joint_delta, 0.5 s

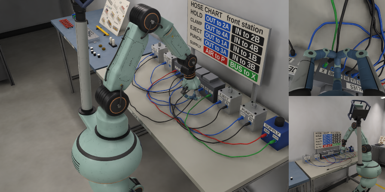R joints -3 19 120 -4 23 -82, 446 22 67, 18 -1 -98, 3 100 0, 0, tips 0 -10 133, 7 3 132, -3 4 132. Torso joints 291. Base. Camera -381 -1052 1004, 37 74 -56, 87 -48 -7

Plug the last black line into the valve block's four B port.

R470578406527512422525t500522479i474485469m527482466 B500500500
